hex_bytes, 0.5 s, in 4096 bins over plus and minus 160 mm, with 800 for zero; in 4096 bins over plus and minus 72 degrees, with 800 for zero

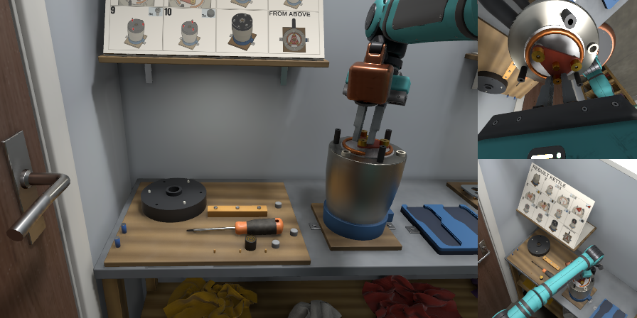R 251 226 631, -18 94 -29, 85 0 -53, 16. Base. Camera 451, 1 41 91, 100 -3 0

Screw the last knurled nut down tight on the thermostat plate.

7F881E80394D801B82EE4800800800
